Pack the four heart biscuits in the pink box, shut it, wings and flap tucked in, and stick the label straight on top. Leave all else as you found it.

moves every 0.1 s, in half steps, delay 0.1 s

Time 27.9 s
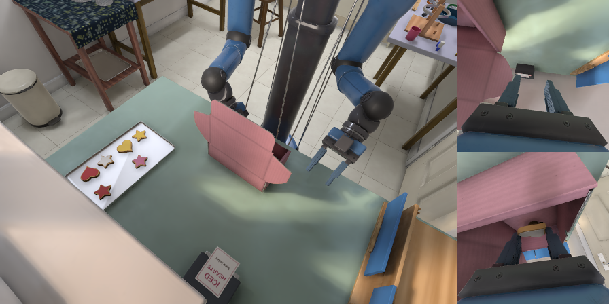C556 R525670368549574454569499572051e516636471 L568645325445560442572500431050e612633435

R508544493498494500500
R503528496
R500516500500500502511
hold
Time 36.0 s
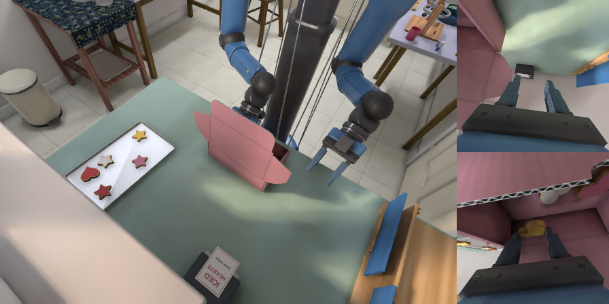C556 R509671363457573447579501438051e510636471 L568645325445560442572500431050e612633435

R493546496500506498500
R498528500
R500516500500500500511
R500506500
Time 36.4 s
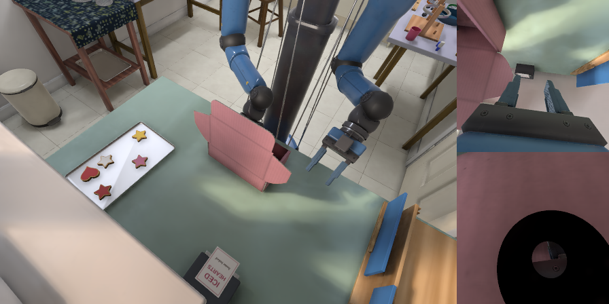C556 R508680362455573448576500435051e510637469 L567645325445560442572500431050e612633435

hold
hold
hold
R500500500
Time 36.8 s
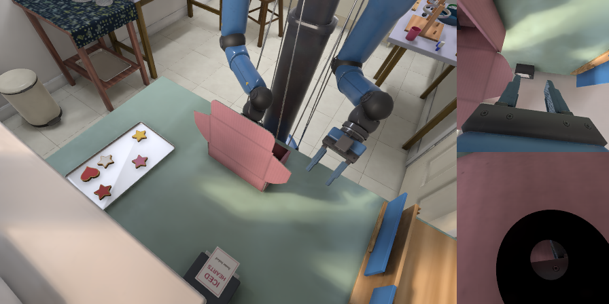C556 R507681362456573448576500435062e510636469 L567645325445560442572500431050e612633435

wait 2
R502488500
R504474501500498500500
R509450506500496500500
R516428513500494500500
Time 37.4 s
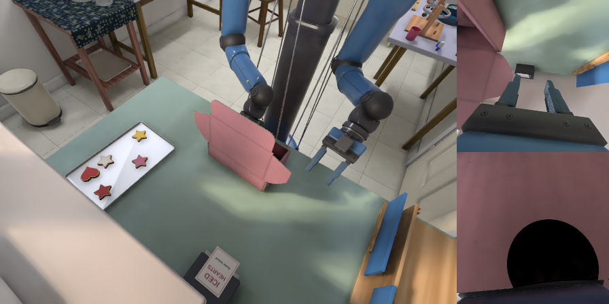C556 R508677362456573448577500436062e510636469 L567645325445560442572500431050e612633435

R517418528500488500500
R507422544502484500500
R474440558502484500500
R442460563502486500500
